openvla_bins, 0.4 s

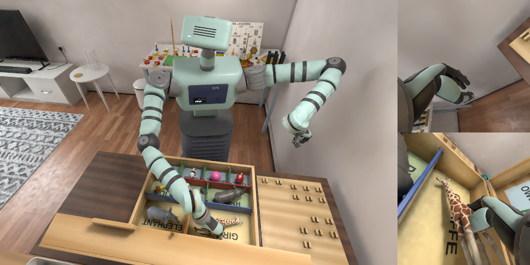R 63 389 721, 1 70 71, 82 40 -41, 0, tips 13 36 103, 19 42 103, 4 42 103. L 463 43 870, -4 50 87, -98 15 -13, 15, tips 13 -25 104, 20 -53 105, 5 -53 105. Base. Camera 818, -1 -70 -71

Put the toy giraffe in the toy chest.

128 130 130 128 128 128 2 127 124 129 129 131 130 128 130 129 128 128 128 128 128 128 48 128 128 128 128 128 128 128 128 128 128 128 128
